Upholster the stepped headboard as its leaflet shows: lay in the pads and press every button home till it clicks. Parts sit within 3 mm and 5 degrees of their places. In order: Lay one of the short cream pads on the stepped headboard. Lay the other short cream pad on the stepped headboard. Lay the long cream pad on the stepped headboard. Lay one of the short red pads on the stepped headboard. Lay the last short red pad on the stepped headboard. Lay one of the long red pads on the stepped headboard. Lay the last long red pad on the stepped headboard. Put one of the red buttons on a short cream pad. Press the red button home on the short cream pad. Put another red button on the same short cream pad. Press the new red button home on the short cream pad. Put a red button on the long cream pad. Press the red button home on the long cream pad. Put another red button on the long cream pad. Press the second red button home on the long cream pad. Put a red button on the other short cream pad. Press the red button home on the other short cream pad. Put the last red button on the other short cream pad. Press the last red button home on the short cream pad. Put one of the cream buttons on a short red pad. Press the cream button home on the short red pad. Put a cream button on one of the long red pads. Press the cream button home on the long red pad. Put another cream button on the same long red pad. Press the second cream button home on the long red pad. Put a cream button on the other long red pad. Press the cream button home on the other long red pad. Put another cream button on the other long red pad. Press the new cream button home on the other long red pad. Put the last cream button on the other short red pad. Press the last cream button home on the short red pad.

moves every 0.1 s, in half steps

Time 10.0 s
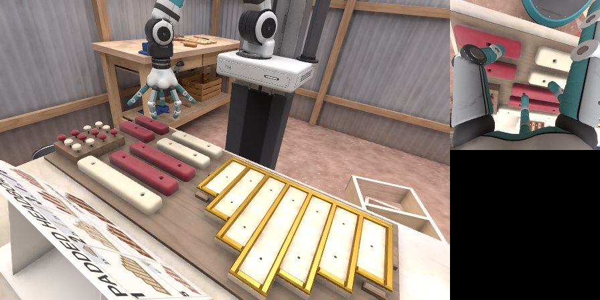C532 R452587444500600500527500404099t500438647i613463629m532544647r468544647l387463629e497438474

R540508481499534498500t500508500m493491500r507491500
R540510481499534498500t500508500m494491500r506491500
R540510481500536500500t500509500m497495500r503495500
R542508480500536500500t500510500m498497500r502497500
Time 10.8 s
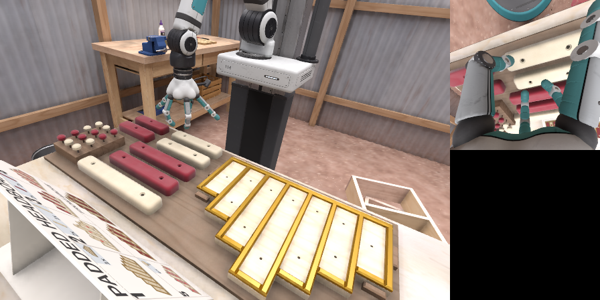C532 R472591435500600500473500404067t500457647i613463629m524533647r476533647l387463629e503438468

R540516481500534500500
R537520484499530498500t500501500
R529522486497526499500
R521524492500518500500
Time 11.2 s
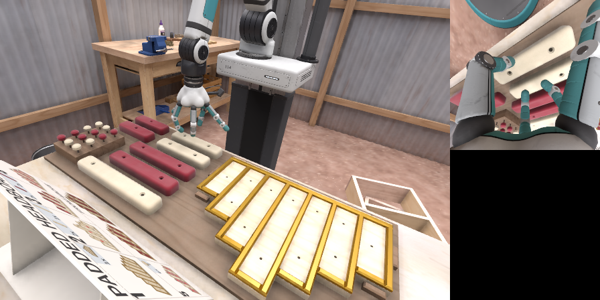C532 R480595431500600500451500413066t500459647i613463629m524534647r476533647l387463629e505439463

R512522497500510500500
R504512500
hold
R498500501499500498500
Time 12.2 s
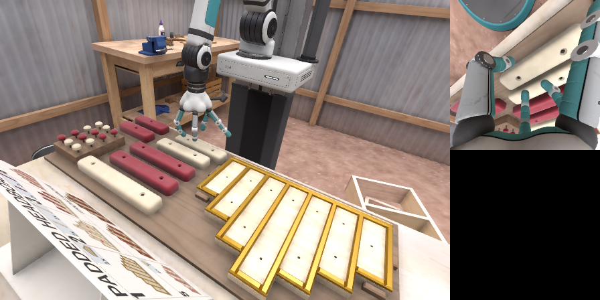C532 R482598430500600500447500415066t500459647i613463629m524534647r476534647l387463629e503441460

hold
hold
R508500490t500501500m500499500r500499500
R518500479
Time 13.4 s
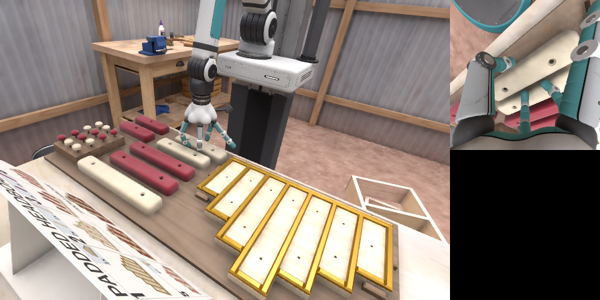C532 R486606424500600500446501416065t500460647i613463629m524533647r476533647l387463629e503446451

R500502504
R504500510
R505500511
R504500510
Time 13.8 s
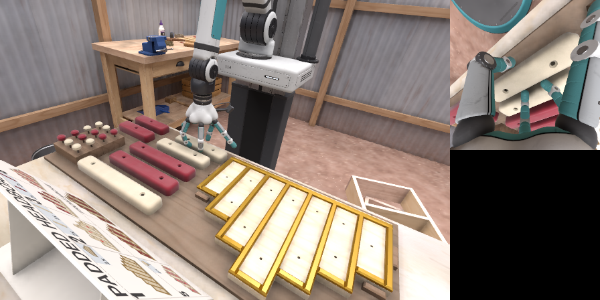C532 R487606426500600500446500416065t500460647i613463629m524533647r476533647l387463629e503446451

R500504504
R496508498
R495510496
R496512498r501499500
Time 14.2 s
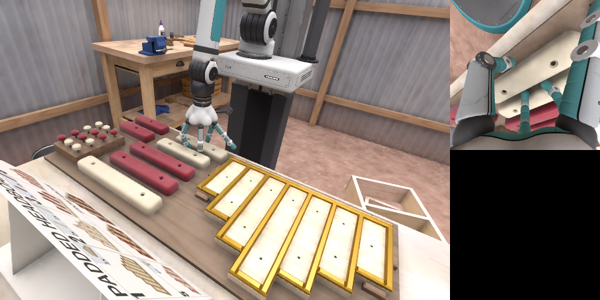C532 R487608425500600500446500416065t500460647i613463629m524533647r476533647l387463629e502447450

Rm499499500
hold
Rt500502500m498498500r501499500
Rt500505500m497496500
Rt500505500m497495500
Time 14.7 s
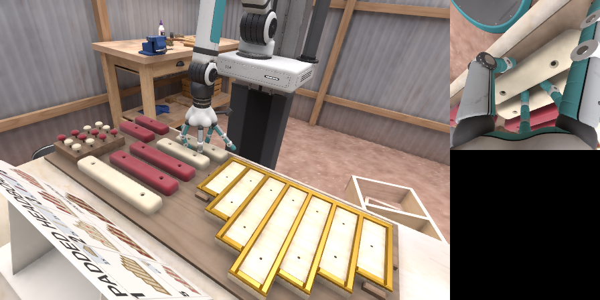C532 R487608425500600500446500416061t500462647i613463629m522531647r477531647l387463629e501448449

Rt500505500m497495500
Rt500502499i499500500m498497499r502497499l501500500
Rt500505498i498501502m497496498r504494498l502501502
Rt500508496i495502505m495493496r505492497l505502505
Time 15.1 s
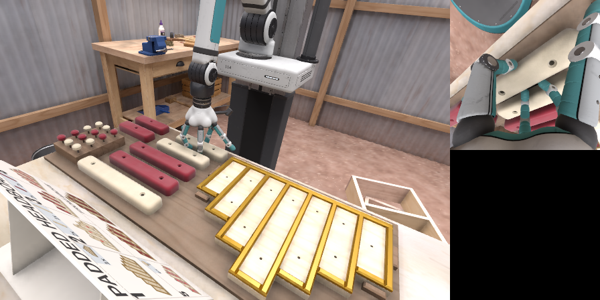C532 R487608425500600500446500416054t500465646i611464631m520528647r479529646l389464631e501448449

Rt500509497i494502505l506502505
Ri493502506m496493497r504494498l507502506
Ri494502505l506502505
Ri494502504l506502504
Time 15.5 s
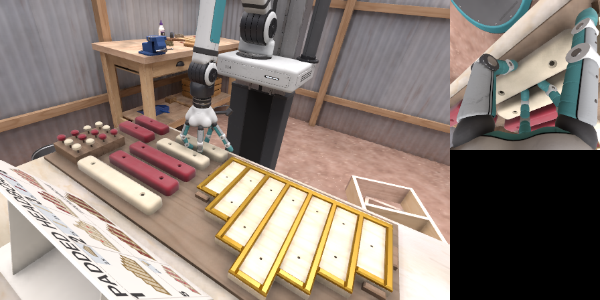C532 R487608425500600500446500416052t500466646i604466637m519528646r480528646l396466637e501448449

Ri496501502l504501502
hold
R501496502i494502504m497493498l506502503
R501478502
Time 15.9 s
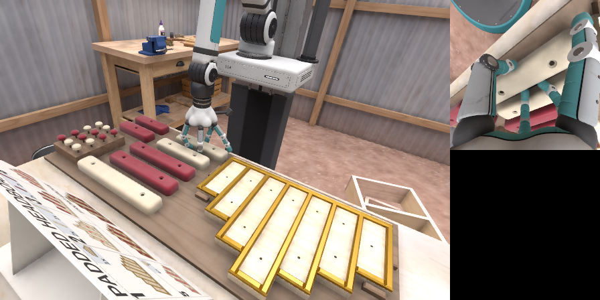C532 R487608425500600500446500416052t500466646i600467639m520528646r480528646l401468640e502448450

R500458500i493502504l507502504
R504440495498496501500i495502503l507502504
R515432486500490500500
R537446462500480500500i495502503l507503504
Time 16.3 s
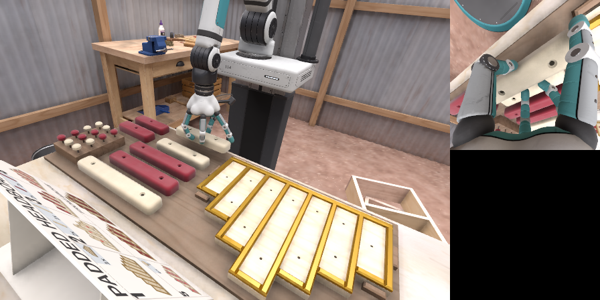C532 R489596424500600500449500414052t500466646i598468641m520528646r480528646l404468641e509440458

R558468439500470500500
R569486430502466499500
R571496429501464497500
R571500429499462498500
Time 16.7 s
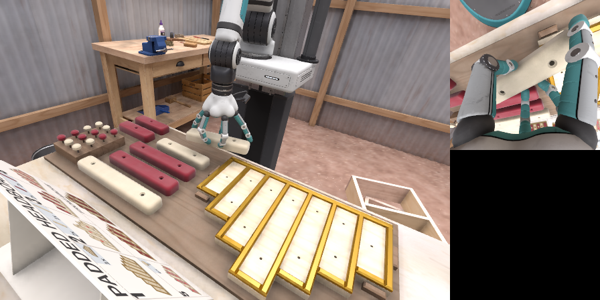C532 R503592409500600501472500404052t500466646i598467641m520528646r480528646l404468642e518440455

R571500429499464498500
R571500429499464498500
R571498429499464498500m497492497r503494498
R571498429499464498500
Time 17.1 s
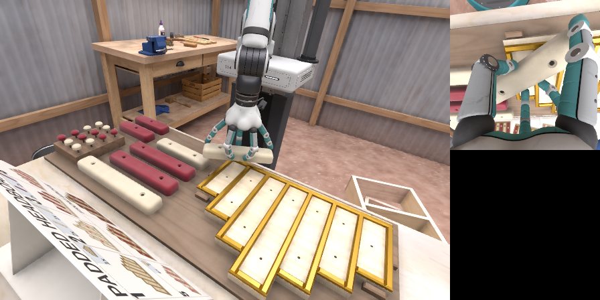C532 R520592392499600500500500400052t500466646i598467641m520528646r480528646l404468642e526443447

R572500430499464498500
R572500430499464498500
R571498429499464498500
R569498430499464498500
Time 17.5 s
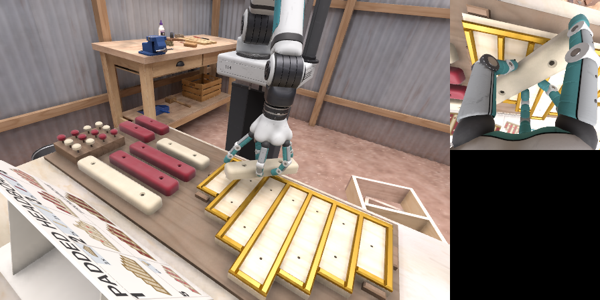C532 R536592376500600501528501404052t500466646i598467641m520528646r480528646l404468642e533449439

R570498432499464498500
R572498430499464498500
R572498430497464499500
R571498429497464499500m498492498r502493498l506502503
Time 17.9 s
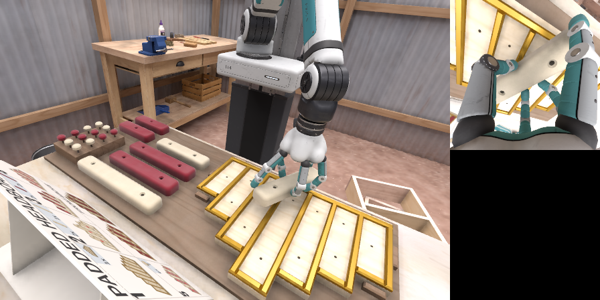C532 R552592360500600500554500416052t500466646i598467641m520528646r480528646l404468642e541457432

R569498430500464500500
R570498432500464500500
R570500432499464498500
R565504438499468498500
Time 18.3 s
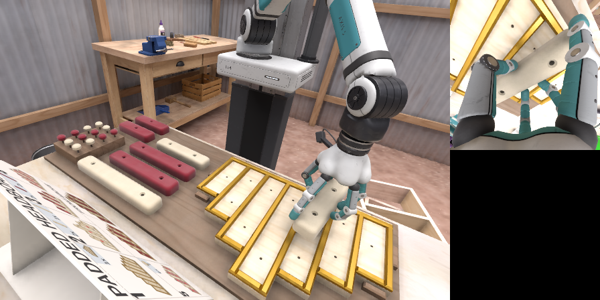C532 R568592344500600501575501434052t500466646i598467641m520528647r480528646l405468642e549469424

R553508450497474499500
R536512467497482499500
R520516483499490498500
R507510493499496498500
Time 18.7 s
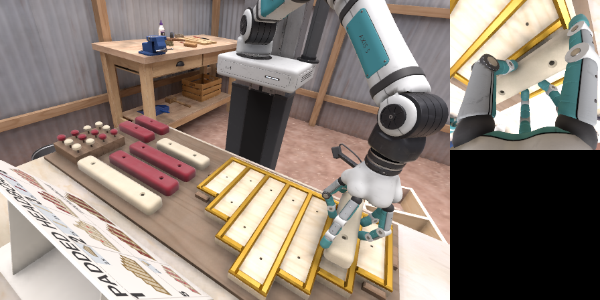C532 R577595335500600501584500446052t500466646i598467641m520528647r480528646l405468642e553480420

hold
hold
hold
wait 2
R499496503
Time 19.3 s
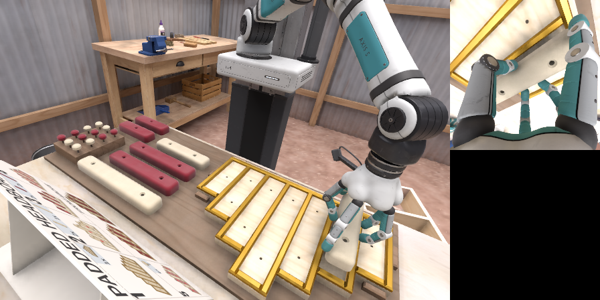C532 R577596335500600500584500446052t500466646i598467641m520528647r480528646l405468642e553480419

hold
R499496503
hold
R499496503
hold
R499502503
R499512503
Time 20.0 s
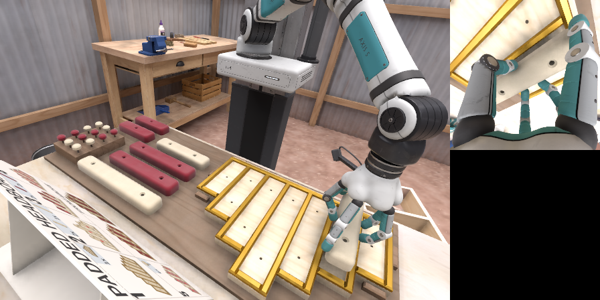C532 R577597335500600500584500446052t500466646i598467641m520528647r480528646l405468642e553480419

R499518503
R499518503
R499518503
R499516503
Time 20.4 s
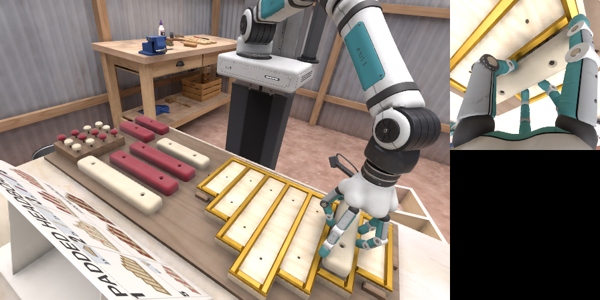C532 R577601335500600500584500446052t500466646i598467641m520528647r480528646l405468642e554483418

R499512503
R499508503
R499506503
R499504503
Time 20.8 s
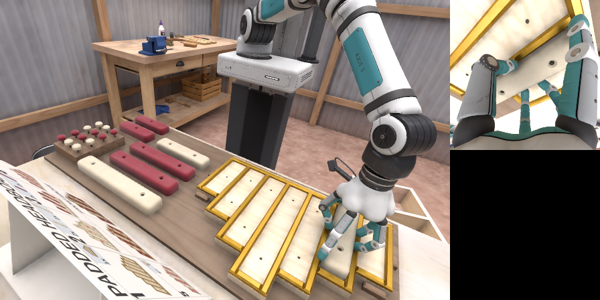C532 R577604335500600500584500446052t500466646i598467641m520528647r480528646l405468642e554484418

R499502503
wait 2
Rt500507497i496502502m499494498r501495498l504502502
Rt500502499i499501501m500498499r500498499l501501501
Rt500499500i501500500m500501500r500501500l500500501
Ri500500501l501500500
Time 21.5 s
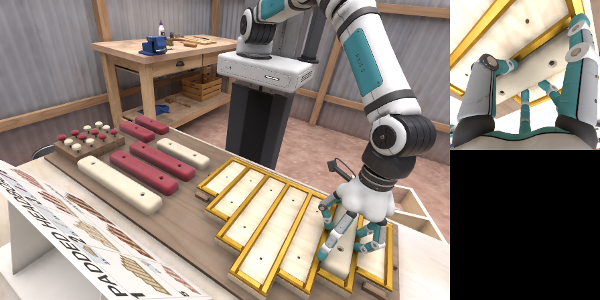C532 R578604335500600500584500446054t500465646i599467640m521529647r480529646l404468642e554485418

Rt500499500i499500500m501500500r499501500l501500500
Rt500499500i501500499m501500500
Rt500497500i499501501m503502500r498502500
Rt500495500i503500498m505505500r496504500l495499497
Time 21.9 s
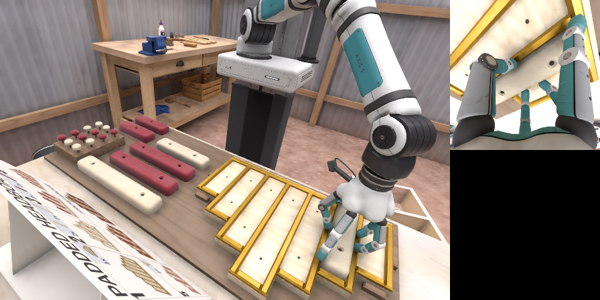C532 R578604335500600500584500446058t500463646i597467641m521530647r479530646l404467641e554485417

Rt500495500i514497489m505505500l491498495
Ri512497491m502503500l487498491
Ri509498492r499501501l489497492
R499490503i508497492l492498494
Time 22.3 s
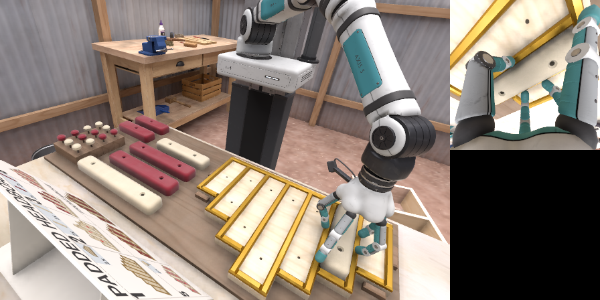C532 R577604335500600500584500446068t500459646i607465634m525534647r475534646l392465633e554485417

R499480503i505498495
R493460507500502500500l498500498
R482448516500508500500
R454454536500520500500t500501500m499499500r501499500l498499497
